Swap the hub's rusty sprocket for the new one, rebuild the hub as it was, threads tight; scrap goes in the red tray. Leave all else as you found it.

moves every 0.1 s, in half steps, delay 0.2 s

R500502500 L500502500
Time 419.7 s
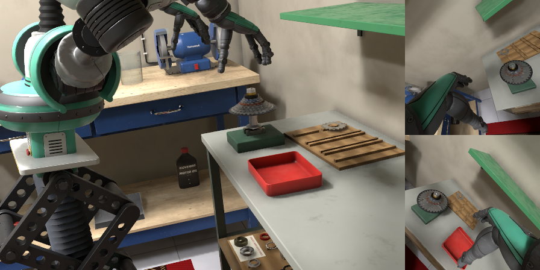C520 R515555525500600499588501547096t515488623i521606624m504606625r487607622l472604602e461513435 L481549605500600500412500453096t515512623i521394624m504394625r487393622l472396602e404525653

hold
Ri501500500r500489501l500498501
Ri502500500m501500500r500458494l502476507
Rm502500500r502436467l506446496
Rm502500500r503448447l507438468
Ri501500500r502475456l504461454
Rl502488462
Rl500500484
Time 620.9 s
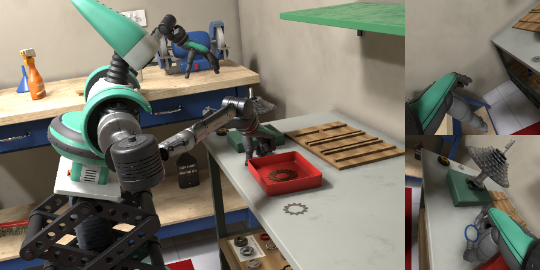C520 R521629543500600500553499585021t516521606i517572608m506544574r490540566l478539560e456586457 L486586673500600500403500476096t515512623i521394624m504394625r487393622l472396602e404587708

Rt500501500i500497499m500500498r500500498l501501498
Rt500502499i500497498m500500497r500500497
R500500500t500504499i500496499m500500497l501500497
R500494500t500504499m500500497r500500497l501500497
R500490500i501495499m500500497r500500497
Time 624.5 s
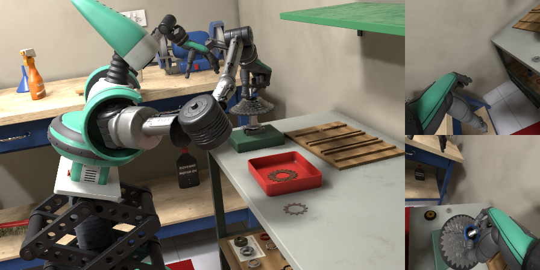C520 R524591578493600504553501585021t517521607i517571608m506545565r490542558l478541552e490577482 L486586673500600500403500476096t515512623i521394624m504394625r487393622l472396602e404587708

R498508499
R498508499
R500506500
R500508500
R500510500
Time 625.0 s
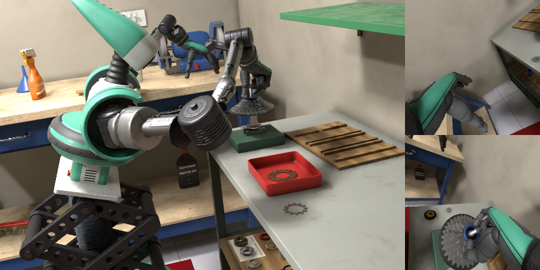C520 R524592578493600504553501585021t517521607i517571608m506545565r490542558l478541552e490578482 L486586673500600500403500476096t515512623i521394624m504394625r487393622l472396602e404587708

hold
hold
R500502500
hold
Rt500503499i500497499
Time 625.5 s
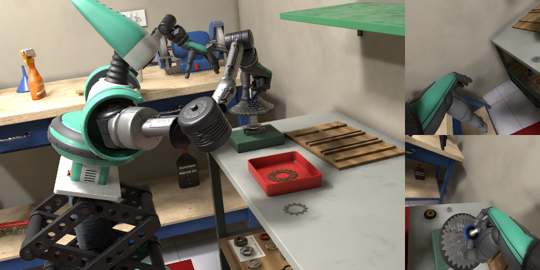C520 R524593578493600504553501585021t517521607i517571608m506545565r490542558l478541552e490578482 L486586673500600500403500476096t515512623i521394624m504394625r487393622l472396602e404587708

Rt500501500i500499500
Rt500499500i500501500
Rt500498500i500502500
Rt500497500i500503500
Ri500503500m500499503r500500502l500500502
Rm500499505l501498503
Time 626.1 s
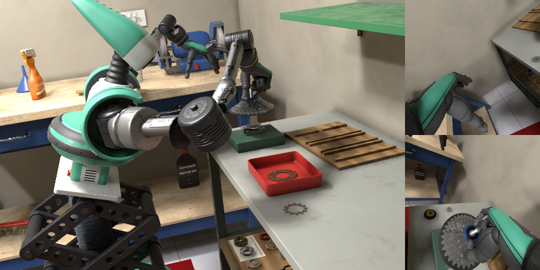C520 R524593578493600504553501585023t517520607i517572608m506545565r490542558l478541552e490578482 L486586673500600500403500476096t515512623i521394624m504394625r487393622l472396602e404587708

Ri499501500m500500506r500497504l501498503
R498500499m500500506r500497504l500499502
R498488499l500500502
R498472499m500499503r500500502l500500502
R497448501
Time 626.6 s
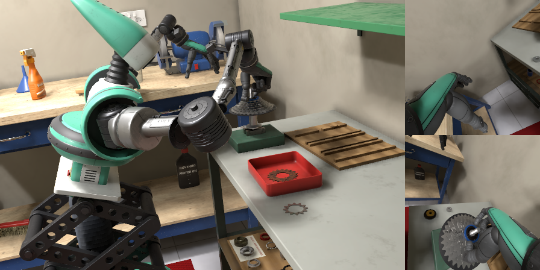C520 R524593578493600504553501585026t517518607i516575608m506544571r490539562l479539555e490578482 L486586673500600500403500476096t515512623i521394624m504394625r487393622l472396602e404587708

R497434494t499498500i500503500m500500501r500501501l500500502e504468514
R499438467t499497501i499504501r500501501e490472494
R503456432r500501501l500500502
R509482403501502498500i500502500r500500502
R512496389499502497500r500500501
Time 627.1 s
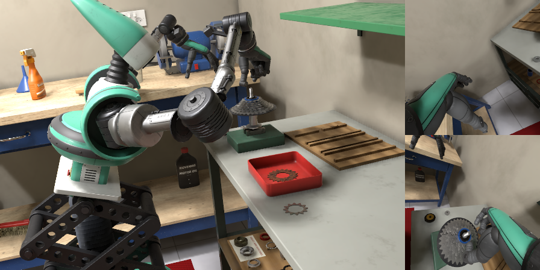C520 R524580576493600504553501585028t516517607i516577608m506544574r490540564l478539558e490573483 L486586673500600500403500476096t515512623i521394624m504394625r487393622l472396602e404586708

R512506382
R512506382497500498500
R512506382e441512451
R511504383
R511504383499500497500
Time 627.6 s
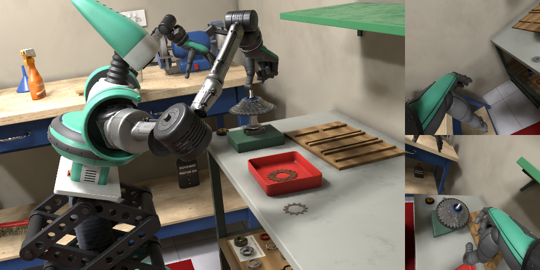C520 R526578548495600503554500584031t516515608i516579608m506544574r491540566l478539559e477578469 L486586673500600500403500476096t515512623i521394624m504394625r487393622l472396602e404587708

R514506383498502496500
R514506383
R511506383
R511506383498500499500
R511506383497500498500
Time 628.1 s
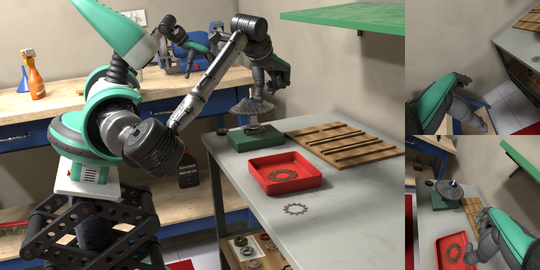C520 R529579518497600503555499584031t516515608i516579608m506544574r491540566l478539559e463581460 L486586673500600500403500476096t515512623i521394624m504394625r487393622l472396602e404586708

R513506384
R513508384498502496500
R512522389
R510542397498502496500
R508572419
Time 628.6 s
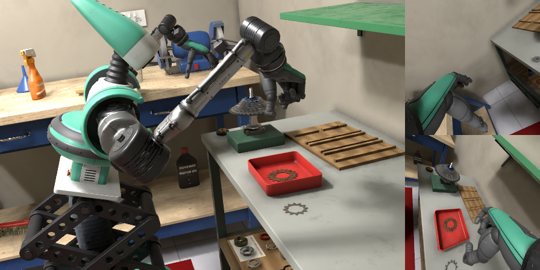C520 R532580488499600502555499584031t516515608i516579608m506544574r491540566l478539559e457582458 L486586673500600500403500476096t515512623i521394624m504394625r487393622l472396602e404586708

R506596443
R503612472e457514486
R502618489
R500618500
R500612500
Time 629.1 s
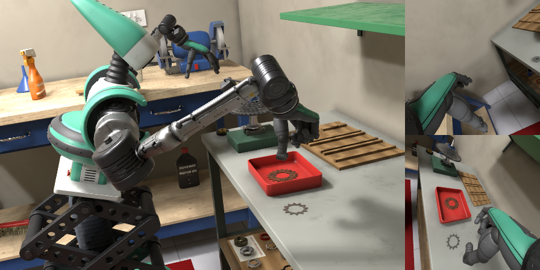C520 R534599469500600501555499583031t516515608i516579608m506544574r491540566l478539559e448584455 L486586673500600500403500476096t515512623i521394624m504394625r487393622l472396602e404586708

R498592499
R499566502
R499536502
hold
hold
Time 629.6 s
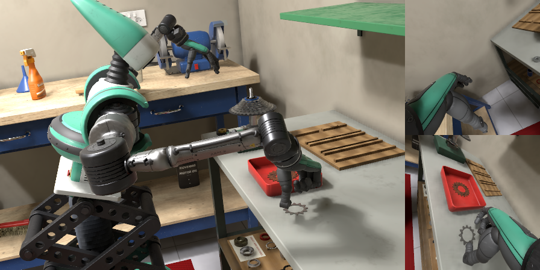C520 R534624469500600501555499583031t516515608i516579608m506544574r491540566l478539559e441585454 L486586673500600500403500476096t515512623i521394624m504394625r487393622l472396602e404587708

hold
hold
R501512498497500501500
R501520498
R500522500
R500516500
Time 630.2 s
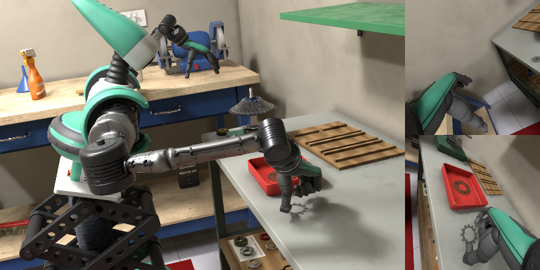C520 R534626469500600500555500583031t516515608i516579608m506544574r491540566l478539559e441585454 L486586673500600500403500476096t515512623i521394624m504394625r487393622l472396602e404587708

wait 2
Rt500502499i500497500
Rt501504499i501495500
hold
Rt501505499i501495499
Rt500503499i500497499
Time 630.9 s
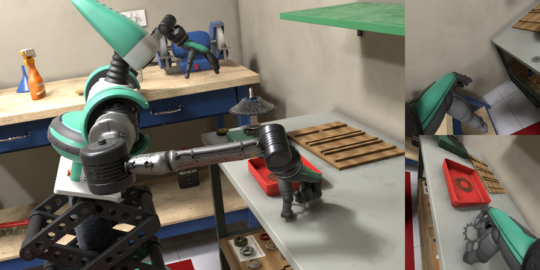C520 R534629469500600500555500583028t516517607i516577608m506544574r491540566l478539559e441585454 L486586673500600500403500476096t515512623i521394624m504394625r487393622l472396602e404587708

Rt500505499i500495498m500500497r500500498l501500498
Rr500500497
R500498500m500500497l501500497
R500494500m500500497r500500497
R500492500m500500497r500500497l500500498
R499492502
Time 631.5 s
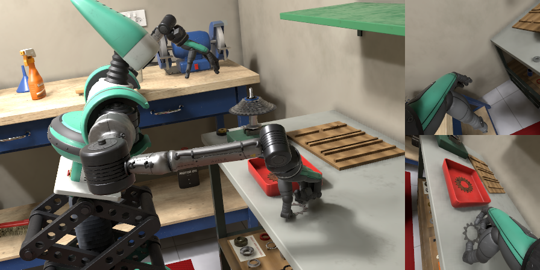C520 R534629469500600500555501583027t517517607i516577608m506544571r491540563l479539557e441585454 L486586673500600500403500476096t515512623i521394624m504394625r487393622l472396602e404587708

R499494502m500500497r500500497l500500498
hold
Rm500500497r499501498l500501498
hold
R500498500
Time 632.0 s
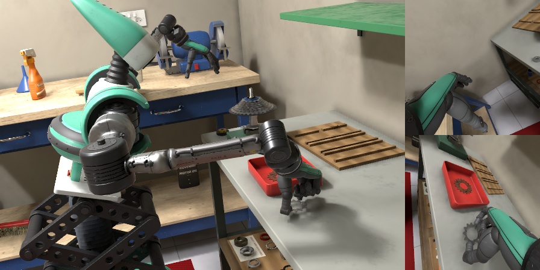C520 R534627469500600500555500583028t517517607i516577608m506544567r491540559l479539554e441585454 L486586673500600500403500476096t515512623i521394624m504394625r487393622l472396602e404587708

R500482500t499505499m500501499r500502499l500501499
R500462500500498500500
R500436500
R500416500
R498398499
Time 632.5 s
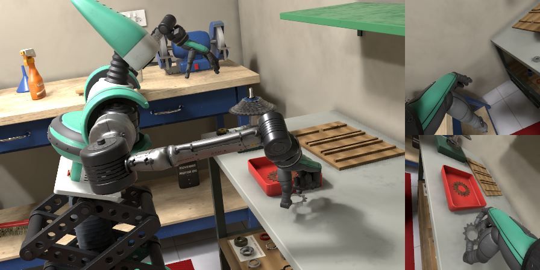C520 R534621469500600500555500584028t516517607i516577608m506545565r490542558l478541553e442585454 L486586673500600500403500476096t515512623i521394624m504394625r487393622l472396602e404587708

R497388501
R498384503
R499386513500498500500
R497398536
R494414561
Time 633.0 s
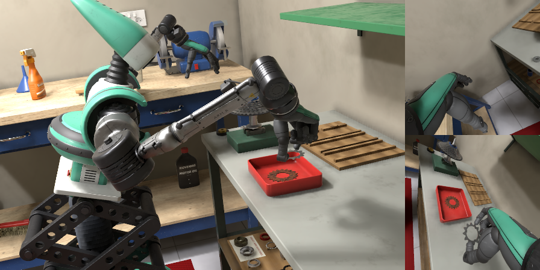C520 R534593470500600500555500584028t516517607i516577608m506545564r490542558l478541552e449584455 L486586673500600500403500476096t515512623i521394624m504394625r487393622l472396602e404587708

R489442589
R487468608
R486490617502498501500
R488498618e513494505
R488502618502498501500e520492509
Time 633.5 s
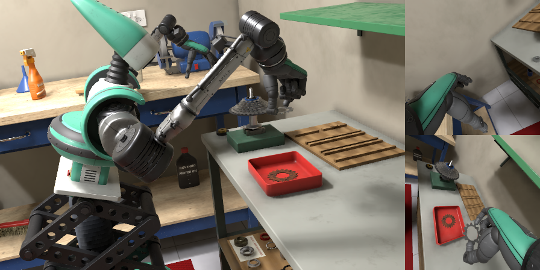C520 R532577490500600499554501584028t516517607i516577608m506545564r490542558l478541552e459582458 L486586673500600500403500476096t515512623i521394624m504394625r487393622l472396602e404587708

R488500618e525490513 Le503502502
R486504617e534492518
R488500618e542492523
R488500618e547488526
R486500617e551482532
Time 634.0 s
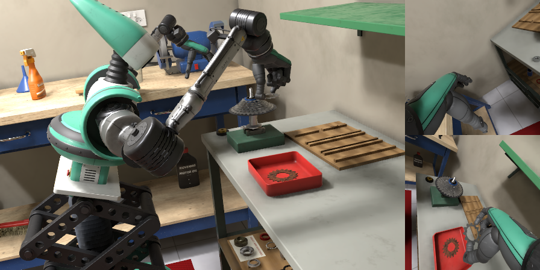C520 R529576520500600499553501585028t516517607i516577608m506545564r490542558l478541552e464580461 L486587673500600500403500476096t515512623i521394624m504394625r487393622l472396602e404587708

R486500617500498500500e555478537
R488502618
R488500618
R486500617
R487500613
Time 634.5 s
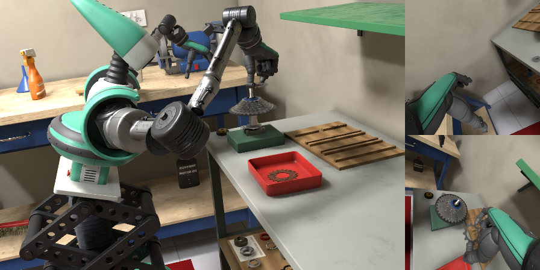C520 R526576550500600499552501585028t516517607i516577608m506545564r490542558l478541552e478576470 L486586673500600500403500476096t515512623i521394624m504394625r487393622l472396602e404587708

R488504607503498499500
R491516583e533486547
R493534554e516498524
R497548524e503510502
R499558506e497522489
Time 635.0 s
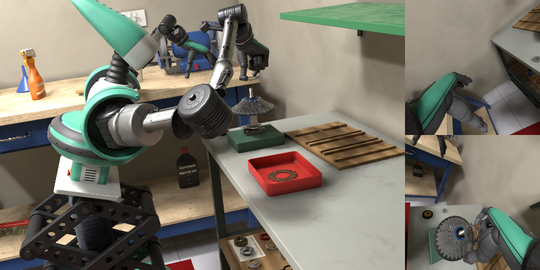C520 R524578576500600499552501586028t516517607i516577608m506545564r490542558l478541552e491572485 L486587673500600500403500476096t515512623i521394624m504394625r487393622l472396602e404587708

R501558498e493520484
R501550498
R501530498
hold
R498502499
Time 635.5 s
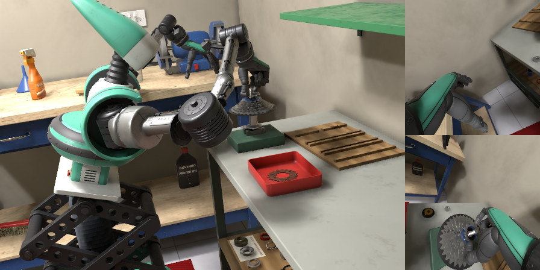C520 R524591578500600500552500586028t516517607i516577608m506545564r490542558l478541552e491576483 L486587673500600500403500476096t515512623i521394624m504394625r487393622l472396602e405587708

hold
hold
R500504500500502500500
R499508502500504500500
R499508502500504500500
R500506500
